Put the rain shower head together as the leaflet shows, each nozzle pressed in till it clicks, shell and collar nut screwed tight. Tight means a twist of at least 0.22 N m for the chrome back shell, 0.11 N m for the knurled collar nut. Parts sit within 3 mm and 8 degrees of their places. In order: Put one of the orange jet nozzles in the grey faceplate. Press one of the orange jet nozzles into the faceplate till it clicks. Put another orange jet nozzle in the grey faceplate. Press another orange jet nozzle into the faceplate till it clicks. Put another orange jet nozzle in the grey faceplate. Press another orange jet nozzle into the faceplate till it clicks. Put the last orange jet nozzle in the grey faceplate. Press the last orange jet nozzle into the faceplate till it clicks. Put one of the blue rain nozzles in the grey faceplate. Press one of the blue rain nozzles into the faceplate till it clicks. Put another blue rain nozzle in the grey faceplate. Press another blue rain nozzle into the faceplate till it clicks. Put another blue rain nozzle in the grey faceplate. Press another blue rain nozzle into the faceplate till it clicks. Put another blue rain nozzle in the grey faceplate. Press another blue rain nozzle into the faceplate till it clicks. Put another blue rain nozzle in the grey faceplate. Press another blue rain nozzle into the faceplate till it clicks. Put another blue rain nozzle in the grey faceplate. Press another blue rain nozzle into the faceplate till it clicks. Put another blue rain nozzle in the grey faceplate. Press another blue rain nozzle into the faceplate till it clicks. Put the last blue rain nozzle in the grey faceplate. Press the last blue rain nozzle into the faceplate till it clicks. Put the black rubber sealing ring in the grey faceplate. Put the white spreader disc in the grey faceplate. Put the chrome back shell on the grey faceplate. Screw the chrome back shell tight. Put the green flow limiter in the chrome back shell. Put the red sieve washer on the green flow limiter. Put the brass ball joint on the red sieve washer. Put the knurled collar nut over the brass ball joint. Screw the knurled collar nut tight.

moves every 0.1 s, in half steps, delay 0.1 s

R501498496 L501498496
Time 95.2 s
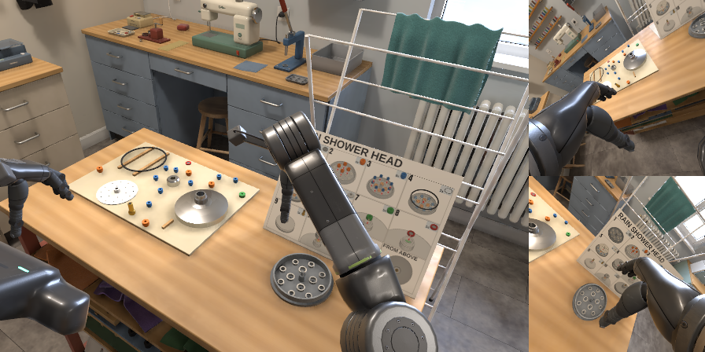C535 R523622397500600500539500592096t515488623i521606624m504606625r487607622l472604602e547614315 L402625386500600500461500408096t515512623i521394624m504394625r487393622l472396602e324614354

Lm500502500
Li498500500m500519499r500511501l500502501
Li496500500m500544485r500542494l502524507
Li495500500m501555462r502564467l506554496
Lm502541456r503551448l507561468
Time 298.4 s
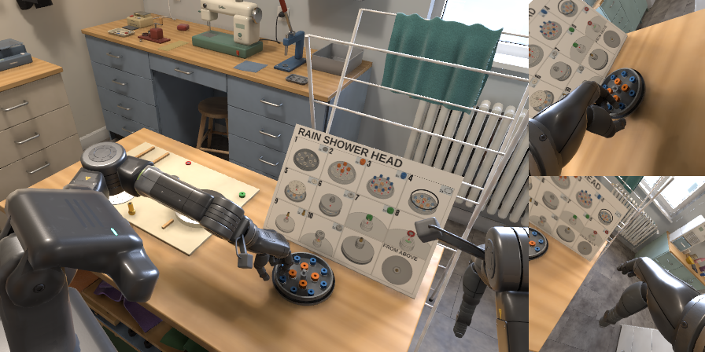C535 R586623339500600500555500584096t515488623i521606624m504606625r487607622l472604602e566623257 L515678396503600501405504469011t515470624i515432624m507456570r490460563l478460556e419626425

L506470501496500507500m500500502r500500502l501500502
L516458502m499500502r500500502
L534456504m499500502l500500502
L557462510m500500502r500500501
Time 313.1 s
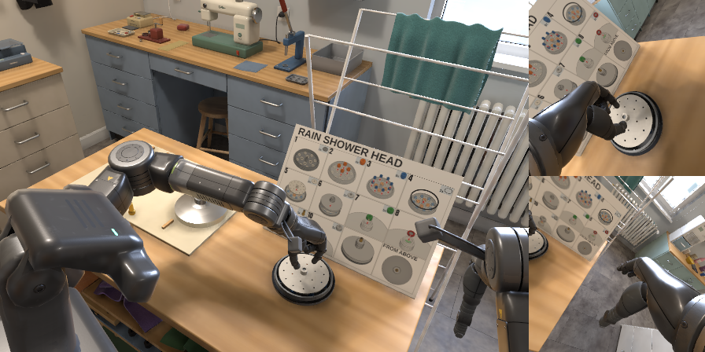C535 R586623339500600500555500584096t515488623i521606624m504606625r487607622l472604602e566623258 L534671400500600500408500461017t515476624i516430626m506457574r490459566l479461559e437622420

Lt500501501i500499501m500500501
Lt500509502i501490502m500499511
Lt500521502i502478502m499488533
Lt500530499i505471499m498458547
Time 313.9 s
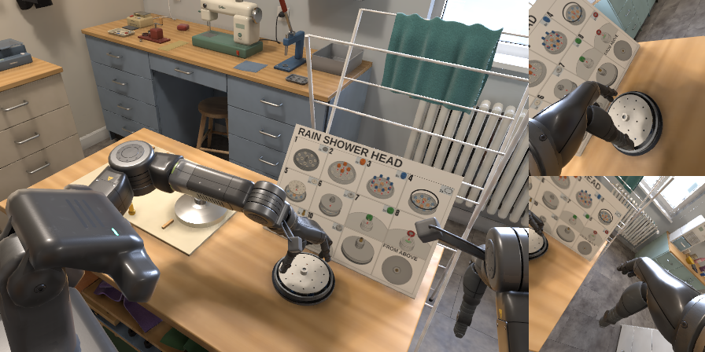C535 R586623339500600500555500584096t515488623i521606624m504606625r487607622l472604602e566623258 L534671400500600500408500461096t515512623i523395625m506398626r490459566l479461560e437622420

hold
L496486501t500495501i500508501m500506500
L493466504500498500500t500489501i500514501m500512500
L480450515t500485501i500514501m500512500
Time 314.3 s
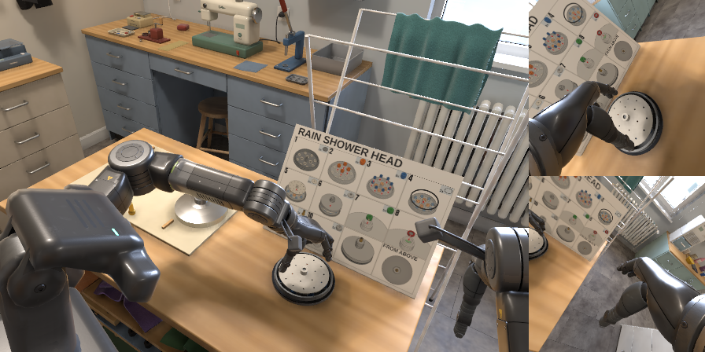C535 R586623339500600500555500584096t515488623i521606624m504606625r487607622l472604602e566623258 L533666400500600500408500461085t515504624i524406626m506403625r490459566l479461560e436621420

L461446531500496500500t500487500i500511500m500512500
L440454551500494500500t500488500i500511500m500512500
L422472565500494500500t500487500i500510500m500512500e421494517
L414488573500494502500t500493500i500504500m500510500e411504517
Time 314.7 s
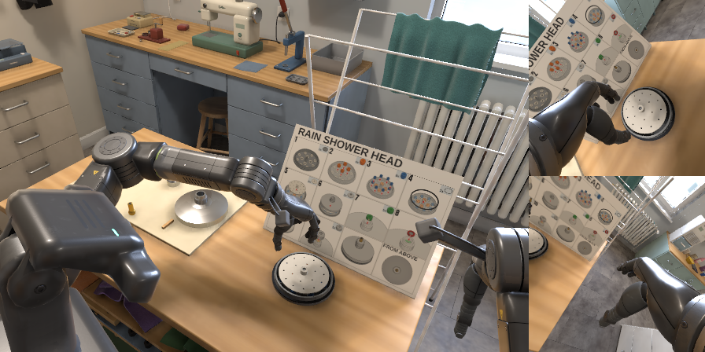C535 R586623339500600500555500584096t515488623i521606624m504606625r487607622l472604602e566623258 L520659411500600500410500457056t515488624i524419626m506417625r490459566l479461560e424618423

L411494575500494502500t500496500i500505500m500505500e410510512
L411496575500494500500t500501500i500500499m500501500e407514508
L412500573500496500500t500496500i500503500m500501500r500500499l500499499e411516502
L411498575500496500500t500499500m500502500r499500500l500499500
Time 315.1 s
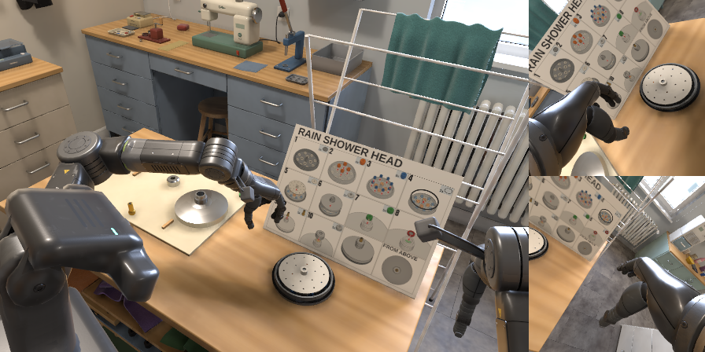C535 R586623339500600500555500584096t515488623i521606624m504606625r487607622l472604602e566623258 L504659425500600500411500454052t515487624i524421625m506420626r490459566l479461560e404621425

L413498575500494500500t500498500
L413498575500494500500t500494499i500504499m500504499r500500499l501500499
L411498575500494502500t500499500i500500499m500500499r500501500l501500500
L414498573500494502500i500499500m500499500
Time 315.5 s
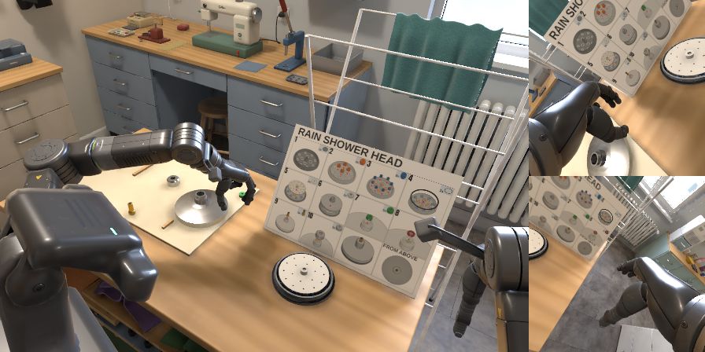C535 R586623339500600500555500584096t515488623i521606624m504606625r487607622l472604602e566623258 L486659441500600499413500451043t515482624i523424625m506424625r490460566l479461559e388625423

L413500575502494500500r500500501
L418504570502494500500e447510482
L427510560500494500500e455508482
L446518544
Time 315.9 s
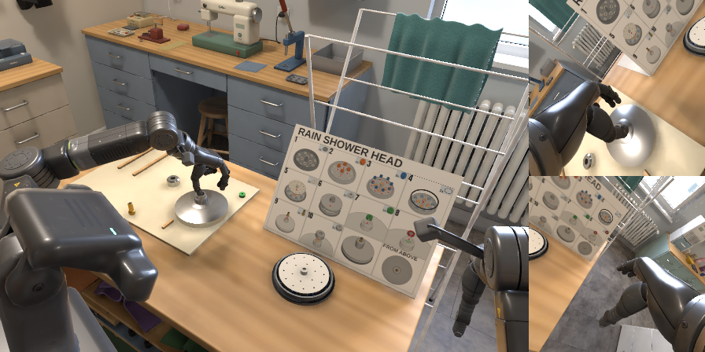C535 R586623339500600500555500584096t515488623i521606624m504606625r487607622l472604602e566623258 L469660456500600500415500447047t515484624i524422625m506422625r490460566l479461560e376628419

L467526525500496500500
L485524511
hold
hold
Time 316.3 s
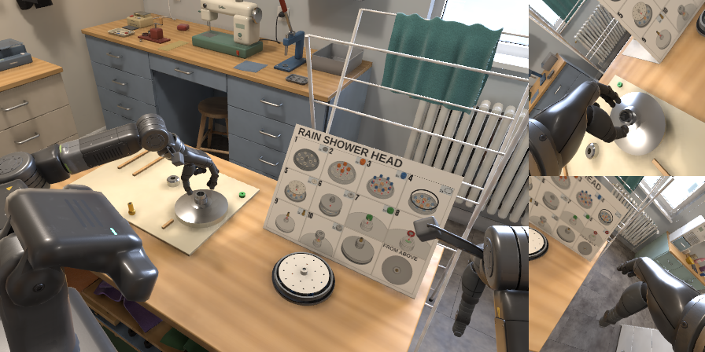C535 R586623339500600500555500584096t515488623i521606624m504606625r487607622l472604602e566623258 L465665460500600499416500445047t515484624i524422625m506422625r490460566l479461560e373630418

hold
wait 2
L503496495
hold
hold
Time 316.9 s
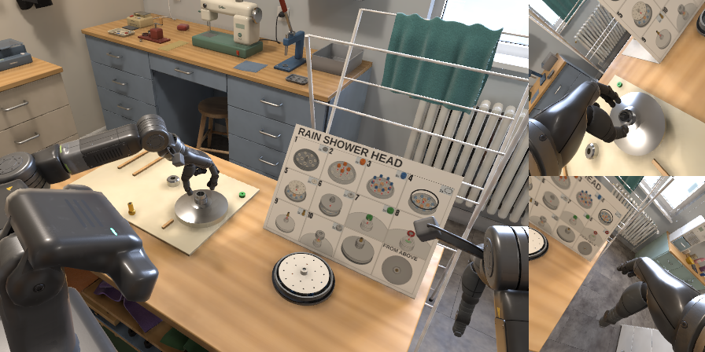C535 R586623339500600500555500584096t515488623i521606624m504606625r487607622l472604602e566623258 L465665460500600499416500445047t515484624i524422625m506422625r490460566l479461560e373630418

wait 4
L497510495
L496522493502502500500
L497530495
L499530498
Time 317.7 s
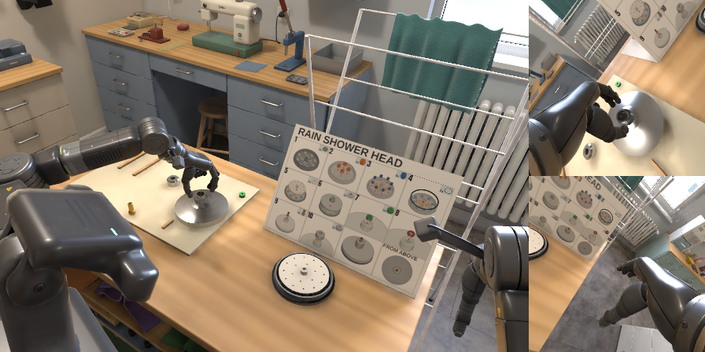C535 R586623339500600500555500584096t515488623i521606624m504606625r487607622l472604602e566623258 L465668459500600500416500446047t515484624i524422625m506422625r490460566l479461560e372631418

L499522498
L499514498
hold
hold
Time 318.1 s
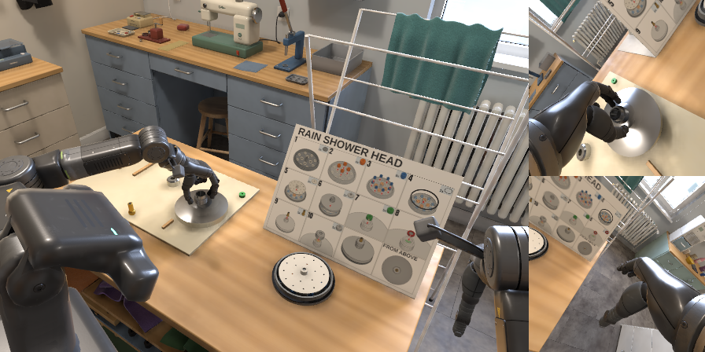C535 R586623339500600500555500584096t515488623i521606624m504606625r487607622l472604602e566623258 L465672459500600500416500446047t515484624i524422625m506422625r490460566l479461560e372632418

hold
Lt500495500i500505500m500505500
hold
Lt500495500i500505500m500505500
Lt500496500i500505500m500505500
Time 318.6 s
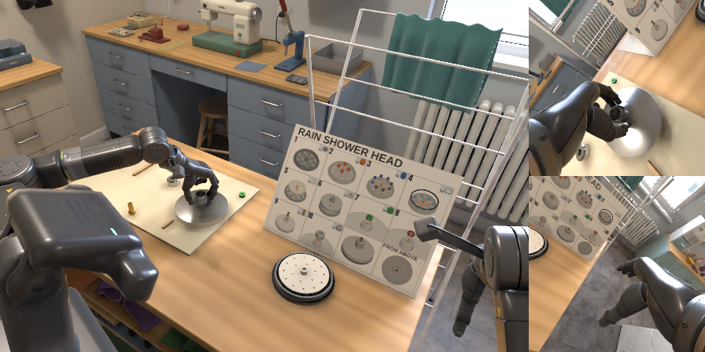C535 R586623339500600500555500584096t515488623i521606624m504606625r487607622l472604602e566623258 L465672459500600500416500446038t515480624i523427625m506427625r490460566l479461560e372632417

Lt500496500i500505500m500505500
Lt500496500i500505500m500505500
Lt500501500i500505500m500505500
Lt500497499i500501499m500501499r500500499
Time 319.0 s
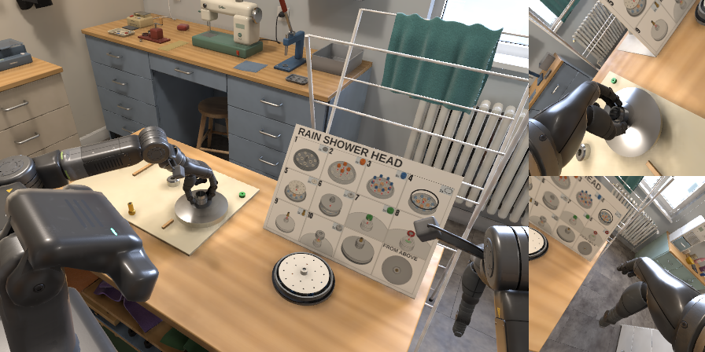C535 R586623339500600500555500584096t515488623i521606624m504606625r487607622l472604602e566623258 L465672459500600500416500446032t515478625i524431626m506431626r490460566l479461560e372632418

Lt501491498i500503499m500503498r500500498l500500498
Lt501484497i499504499m500504498r500500497
L499488498500498500500t501485497i499506499m500506498r500500497l500500497
L500468498500496500500t501488498r500500497
L508446492500488500500t500491499i499505499m500506499r500500497l501499498
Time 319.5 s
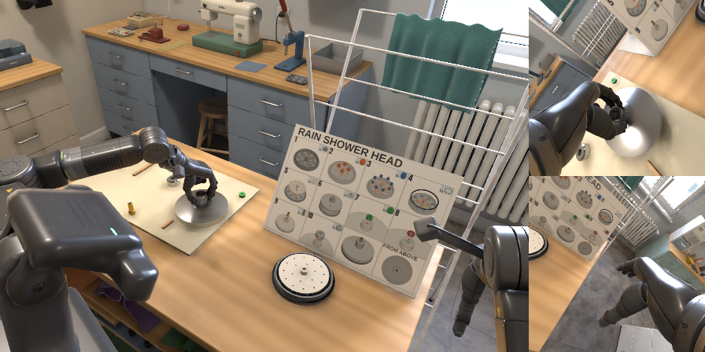C535 R586623339500600500555500584096t515488623i521606624m504606625r487607622l472604602e566623258 L465671459499600500416500445029t515475624i524431625m506431625r490460563l479460557e372632418

L521430481500480500500t500491498i499506499r500500497l501499498
L540438463500474500500t501488497m500506498r500500497l501499498
L561454445500472500500t501486496i500506498m500507497l500500498e553468520
L577474433500472500500i500507498r500499497l500500498e569464521
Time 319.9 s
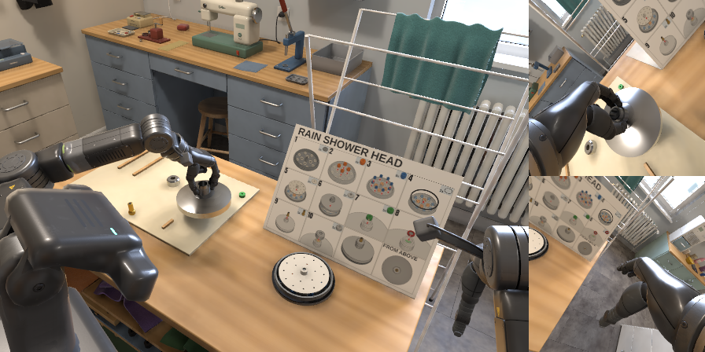C535 R586623339500600500555500584096t515488623i521606624m504606625r487607622l472604602e566623258 L471660454500600500425500433029t515476624i523432626m506432625r490460560l479459554e379627420

L582486428502472500500l500500498
L583496426500472500500r500499498l500499498
L583498426500472500500r500499498
L580498427500472500500e607468508
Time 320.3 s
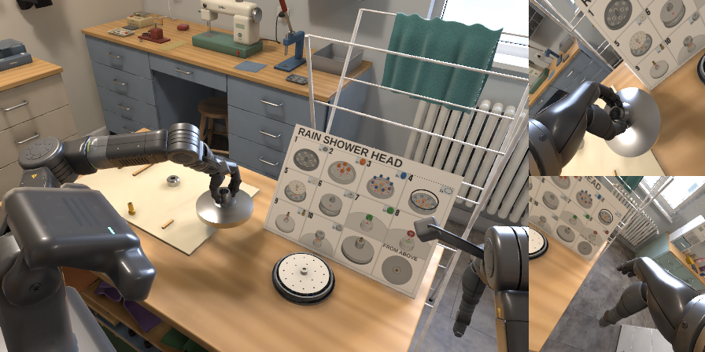C535 R586623339500600500555500584096t515488623i521606624m504606625r487607622l472604602e566623258 L488657439500600500440500420029t515476624i524432625m507432625r490459557l479459552e397621424

L580496427500472500500
L580496427500472500500r499498499
L582496428500472500500
L582498428500472500500e624480474
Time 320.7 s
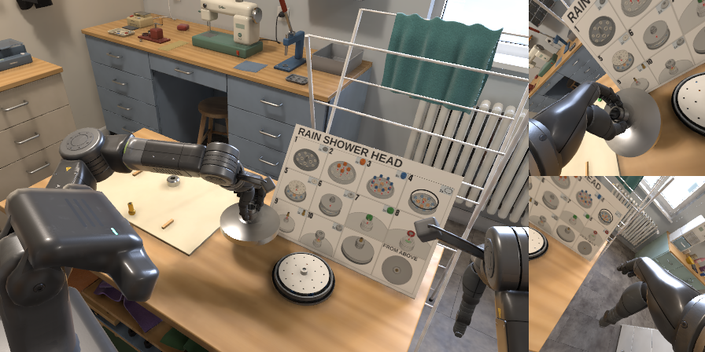C535 R586623339500600500555500584096t515488623i521606624m504606625r487607622l472604602e566623258 L507657423499600500460500408029t515476624i524432625m507432625r490457556l478458551e421616423

L582496428500470498500e625478461
L580498427500470498500e617484455
L580502427500472500500e619494445
L572508436500474500500e604488440
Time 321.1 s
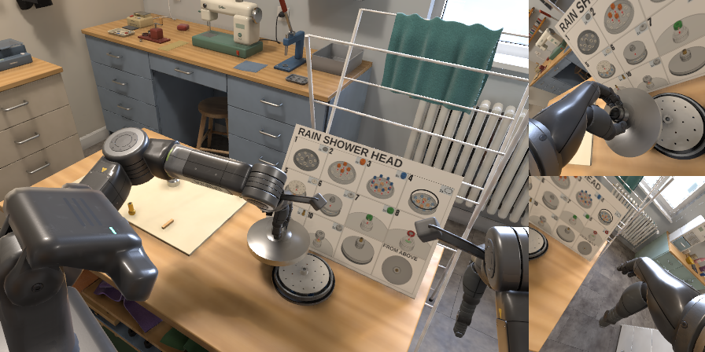C535 R586623339500600500555500584096t515488623i521606624m504606625r487607622l472604602e566623258 L522658409500600500478500402029t515476624i524432625m507432625r490457556l478458551e446613414

L556516448500472500500e583484440
L535520466500476498500e556494456
L517522484500486498500
L503518497500494500500
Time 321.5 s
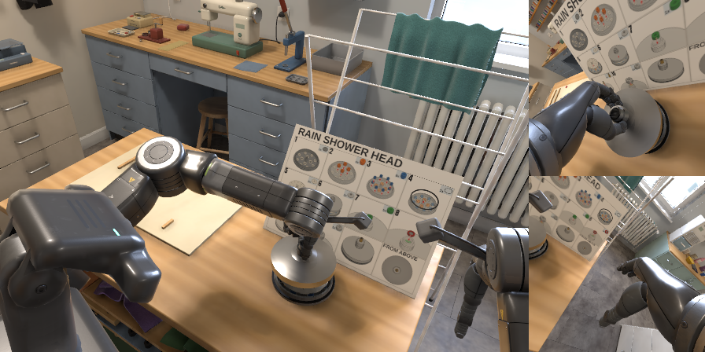C535 R587623339500600500555500584096t515488623i521606624m504606625r487607622l472604602e566623258 L533662400500600500496500400029t515476624i524432625m507432625r490457556l478458551e459611404

L498508501t502486497
hold
L496498499500500498500
hold
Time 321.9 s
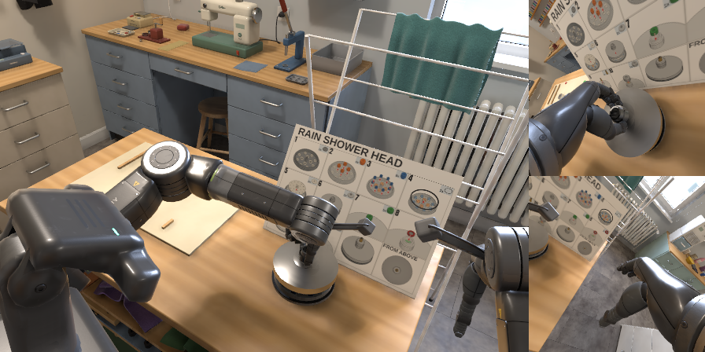C535 R586623339500600500555500584096t515488623i521606624m504606625r487607622l472604602e566623258 L534664400499600500497500400029t516476624i524432625m507432625r490457556l478458551e460612404

hold
hold
L498496500
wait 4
L496498501
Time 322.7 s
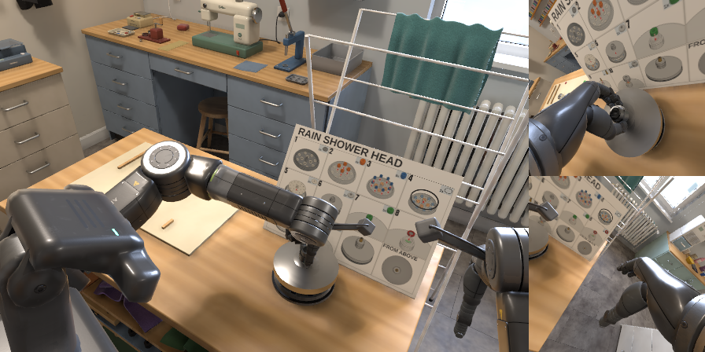C535 R586623339500600500555500584096t515488623i521606624m504606625r487607622l472604602e566623258 L534664399500600500497500400029t516476624i524432625m507432625r490457556l478458551e460612404

L495498503
L495498503
hold
hold
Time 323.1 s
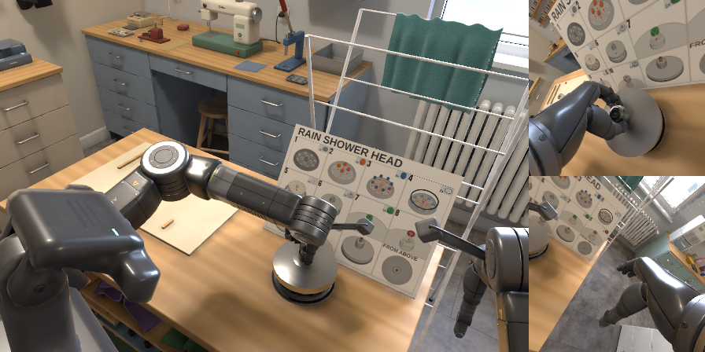C535 R586623339500600500555500584096t515488623i521606624m504606625r487607622l472604602e566623258 L534664400500600500497500400029t516476624i524432625m507432625r490457556l478458551e459612405

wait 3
L496508499
L496516499
L496520501
L496516501
L496514499
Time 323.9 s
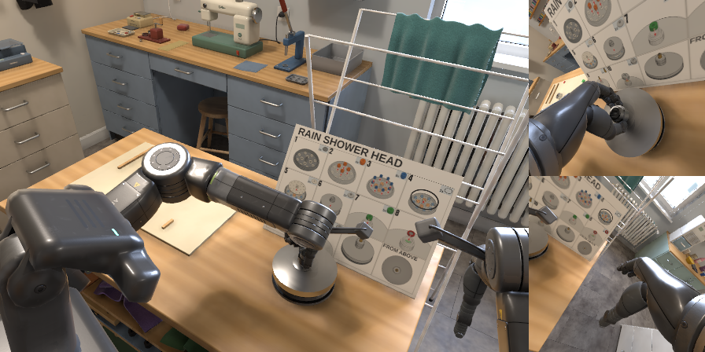C535 R586623339500600500555500584096t515488623i521606624m504606625r487607622l472604602e566623258 L533668400500600500497500400029t516476624i524432625m507432625r490457556l478458551e460614405

L496510499
L498508500
L498504501
hold
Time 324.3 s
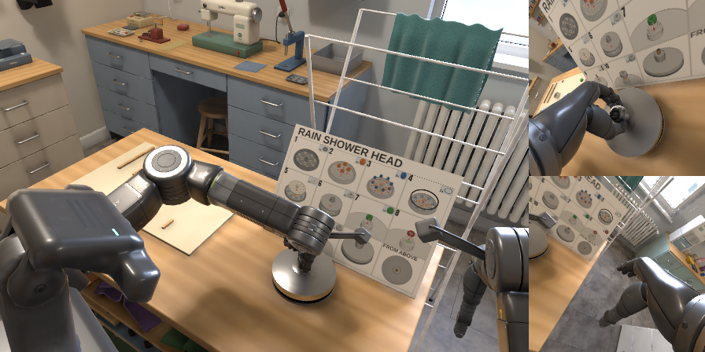C535 R586623339500600500555500584096t515488623i521606624m504606625r487607622l472604602e566623258 L533670400500600500497500400029t516476624i524432625m507432625r490457556l478458551e460616406

hold
L496498499500506500500
L496498499500516500500
L498500500500526500500t501485496i498507498
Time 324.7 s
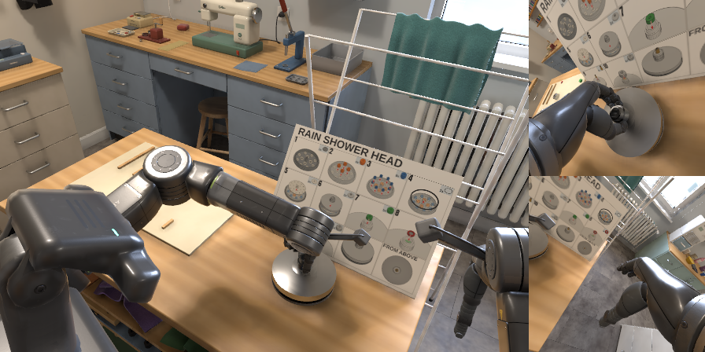C535 R586623339500600500555500584096t515488623i521606624m504606625r487607622l472604602e566623258 L533670400500600500492500400029t517476624i524432625m507432625r490457556l478458551e459616406

L498502500500538500500e472498520
L498502501500562500500
L498502501500586500500e435506544
L496502501498598500500
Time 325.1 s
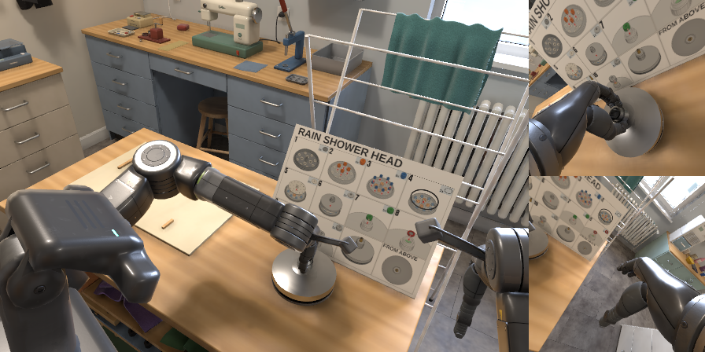C535 R586623339500600500555500584096t515488623i521606624m504606625r487607622l472604602e566623258 L533670400500600501452500412029t517476624i523432625m506432625r490457556l478458551e450616413

L496502499500602500500e425520543
L496502499500602500500
L496502499500600502500t499485496
L498502500500596500500e462530519
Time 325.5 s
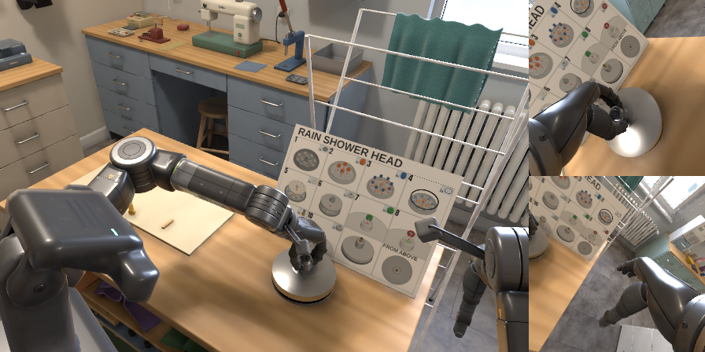C535 R586623339500600500555500584096t515488623i521606624m504606625r487607622l472604602e566623258 L533670400499600501406500465029t517475624i523432625m506432625r490457556l478458551e437620420

L498502501500594500500
L498502501498590500500
L498502501498588500500
L498500501500590500500e534560494
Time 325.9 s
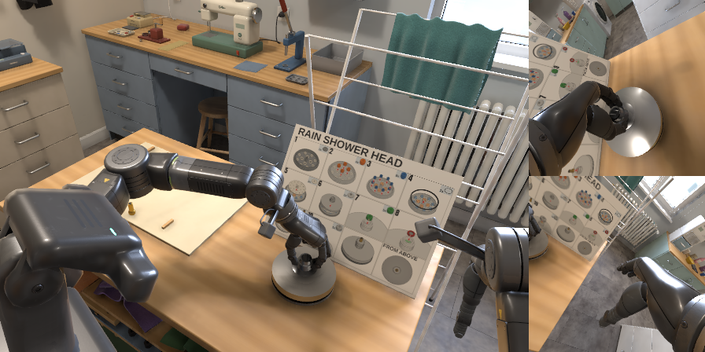C535 R586623339500600500555500584096t515488623i521606624m504606625r487607622l472604602e566623258 L533671400500600501404500529029t516476624i523432625m506432625r490457556l478458551e434627422

L498502501500596502500
L498502500500600502500t498485496
L496500499500600502500
L497500497500594502500
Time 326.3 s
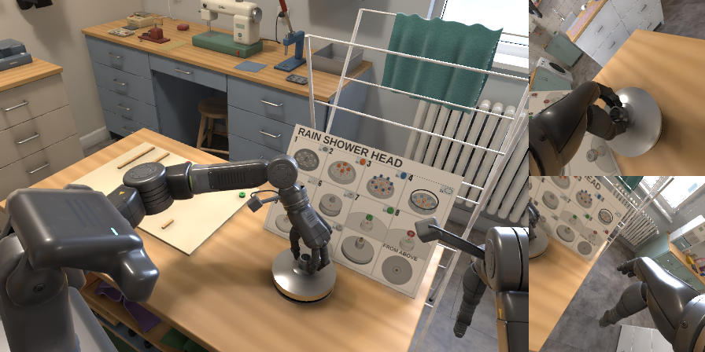C535 R586623339500600500555500584096t515488623i521606624m504606625r487607622l472604602e566623258 L533671400501600502446499584029t516476624i523432625m506432625r490457556l478458551e447635417

L497502497500574502500e575490455
L497500497500548500500
hold
hold
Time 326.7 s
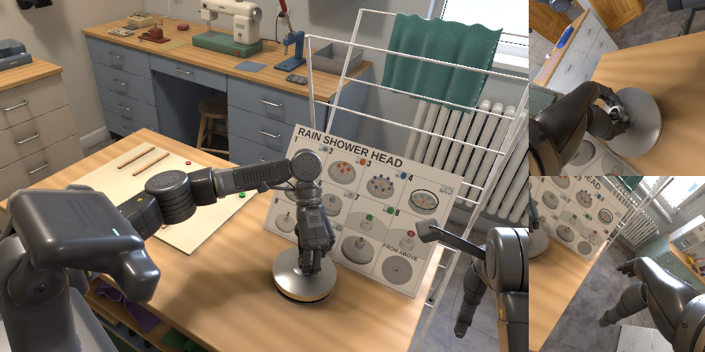C535 R586623339500600500555500584096t515488623i521606624m504606625r487607622l472604602e566623258 L533671400501600501480499598029t514476624i523432625m506432625r490457556l478458551e457634411

hold
L498500500t501492498i500504499m500504499
L498500500501498502500t500499500i500501500m500501500
L498500500502496500500t500501500i500499500m500499500
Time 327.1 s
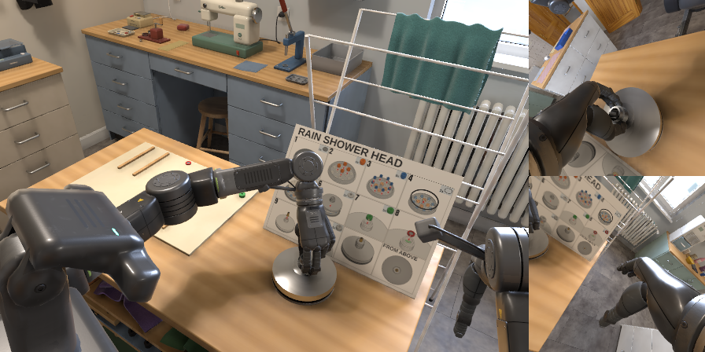C535 R586623339500600500555500584096t515488623i521606624m504606625r487607622l472604602e566623258 L533671400501600501480499598030t514477624i523432625m506432625r490457556l478458551e458634410

L496500499500492500500t500501500i500498500m500498500e492494506
L496498501500480500500t500501500i500497500m500497500
L498498501500464500500t500502500i500497500m500497500
L498498501500434498500t500503500i500496500m500495500
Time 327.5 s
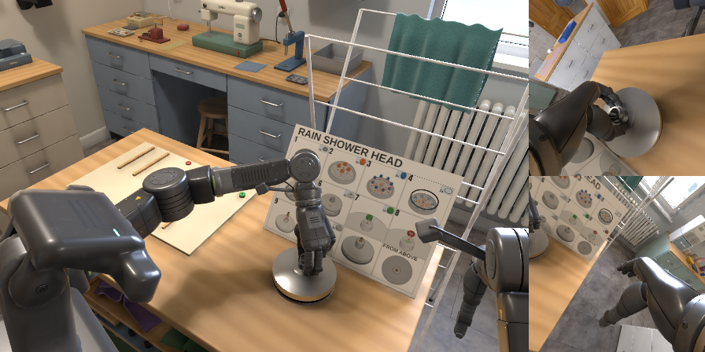C535 R586623339500600500555500584096t515488623i521606624m504606625r487607622l472604602e566623258 L534671400500600502460498592036t514479624i523429625m506428625r490457556l478458551e453633413

L496498499499408498500r500501501l500500501
L494498500499400498500i500498500r500501502e416486539
L496496499499402498500i500498500r500501504l500501502e432460526
L498496500499408498500r500501504
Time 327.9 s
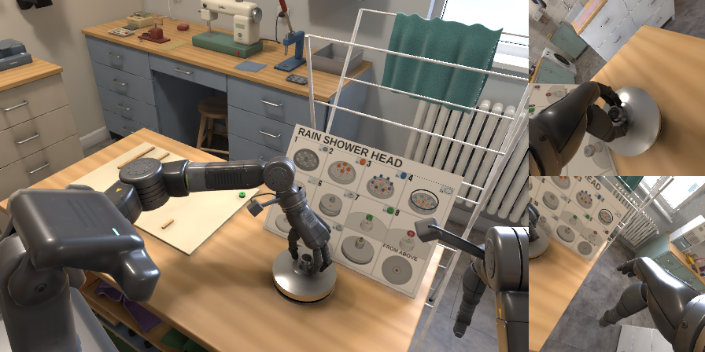C535 R586623339500600500555500584096t515488623i521606624m504606625r487607622l472604602e566623258 L533671400499600502414499552041t514481624i523426625m506425625r490458558l478459553e437630421

L499498498499412498500t501500500r500501504l500500503
L499496498500412498500r500501505l500500503e486450497
L499496498500412498500i500499501m500499501l501501505e505440487
L499496498499412498500r500501503l501502503
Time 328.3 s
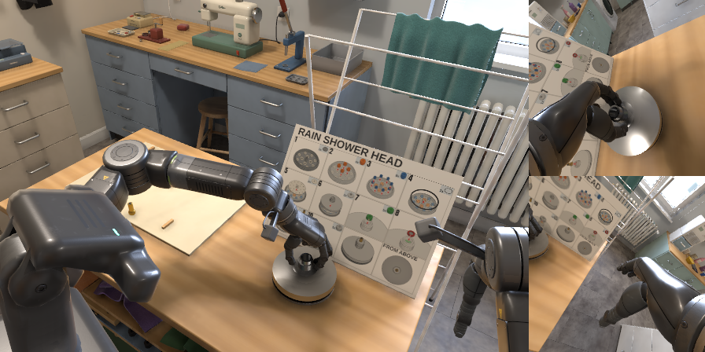C535 R586623339500600500555500584096t515488623i521606624m504606625r487607622l472604602e566623258 L533671400499600501400500491042t515482624i524425625m506425625r490459564l478460557e434619421

L498498500498406500500t500501500r500500502l501501503e535454476
L500498500498398500500
L500498500500392500500r500500501
L498498500500390498500e583478451
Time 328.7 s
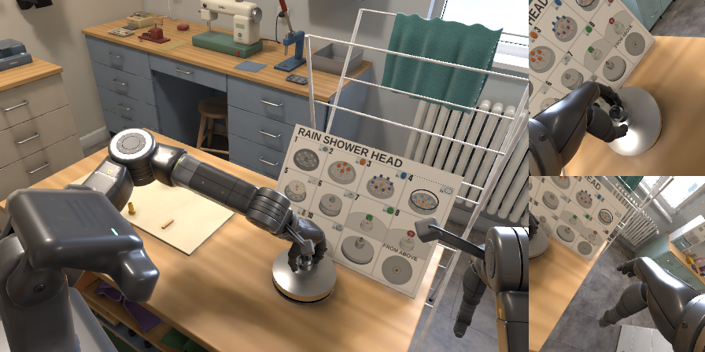C535 R586623339500600500555500584096t515488623i521606624m504606625r487607622l472604602e566623258 L533671400500600500430500429043t515482624i524424626m506424626r490460566l479461559e444612415

L498498501500388500500
L498496501500390500500
L497498497500422500500
L495498497500464502500
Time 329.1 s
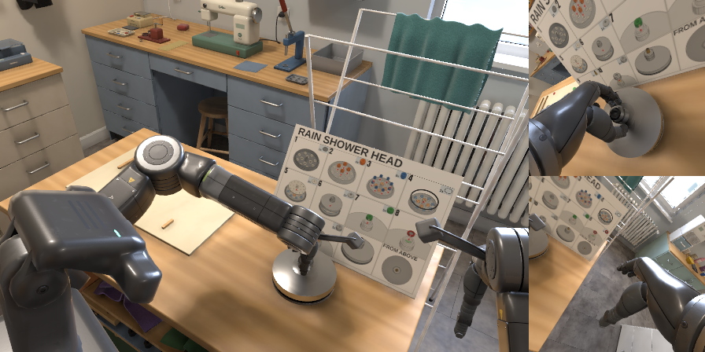C535 R587623339500600500555500584096t515488623i521606624m504606625r487607622l472604602e566623258 L534671400501600501496501400043t515482624i524424626m506424626r490460566l479461559e458611405

L494498499500490502500
hold
hold
hold
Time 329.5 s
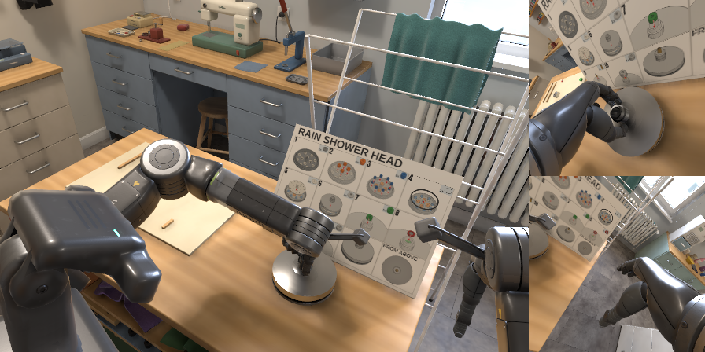C535 R586623339500600500555500584096t515488623i521606624m504606625r487607622l472604602e566623258 L533671400500600500498500400043t515482624i524424626m506424626r490460566l479461559e460611404

hold
L500498500500502500500t500496501i500505500m500504500
Li500506500m500505500
L500498500500504500500t500495501i500506500m500505500
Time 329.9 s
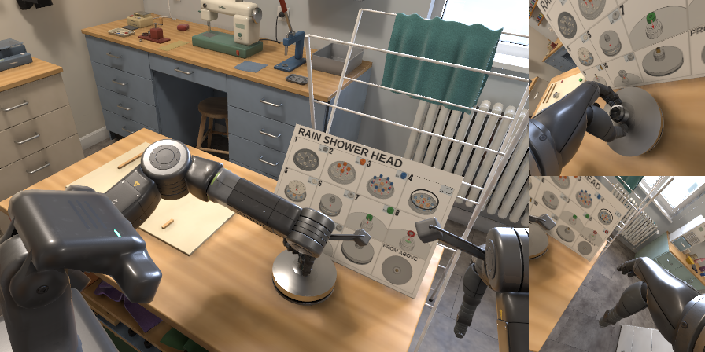C535 R586623339500600500555500584096t515488623i521606624m504606625r487607622l472604602e566623258 L533671400500600500497500400037t515480625i524428626m506427626r490460566l479461559e460611404

L500498500500508500500t500495500i500507500m500505500
L498500500500520500500t500494500i500502500m500505500e485494509
L496502499500536500500t500498499m500506499
L496502501498564500500i500500499
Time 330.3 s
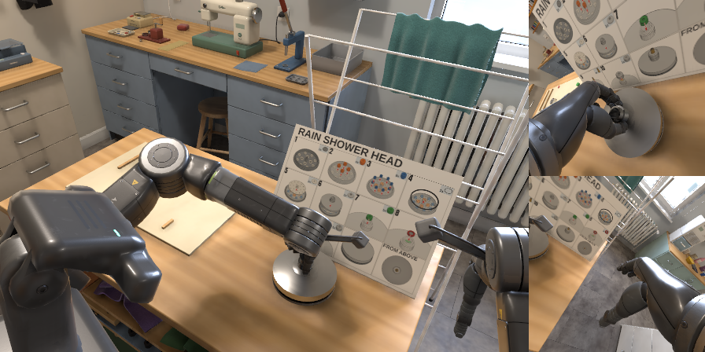C535 R586623339500600500555500584096t515488623i521606624m504606625r487607622l472604602e566623258 L534671400500600501483501402032t515477625i524431626m506430626r490460566l479461559e457610406

L498504501498588500500m500506499e434508547
L496502499500600500500t500495499i500503499m500501499
L497502497500604502500t500489498i500506499m500503499r500500498l500500499e427520545
L496502499500602502500t500483497i499508499m500506498r500500497l500500497
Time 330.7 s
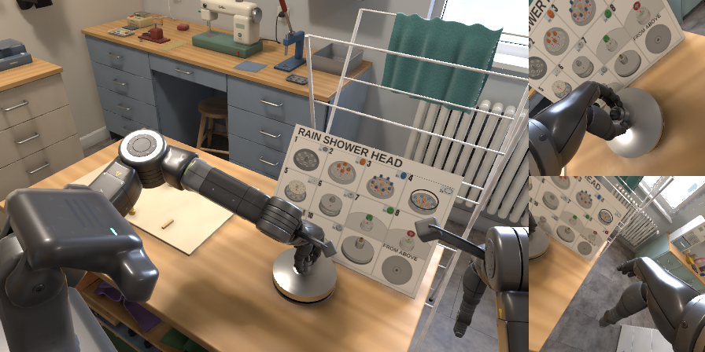C535 R586623339500600500555500584096t515488623i521606624m504606625r487607622l472604602e566623258 L534671400500600501425500433031t516477624i524432625m506431625r490460566l479461559e443612415

L496502499500602500500t500482496i499510498m500508498l501500497
L496502499500598500500r500500497e454532526
L496502501500590500500t501484496r500500497l501499498
L498502501500586500500l500500498
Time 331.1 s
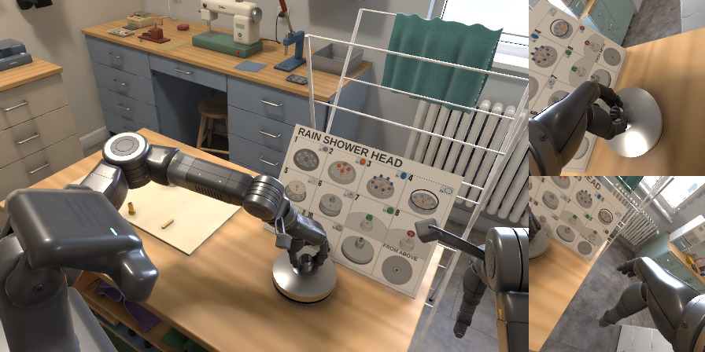C535 R586623339500600500555500584096t515488623i521606624m504606625r487607622l472604602e566623258 L534671400500600502400500504029t515476624i524432626m506432625r490460561l479460555e434618421

L498502501500586502500r500500497l500500498e513564507
L498502501500588502500l500500498e527584501
L496502501498594501500r500499497l500499498
L496502501498600501500
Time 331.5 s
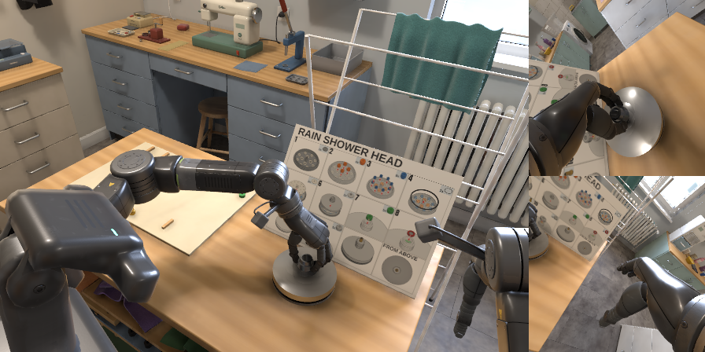C535 R586623339500600500555500584096t515488623i521606624m504606625r487607622l472604602e566623258 L534671400500600502417499556029t516476625i524432626m506432625r490460559l479460553e439632421

L496502501500604502500
L498502500500598500500r500499498l500499498
L496502499500578500500
L496502499500554502500e559486461
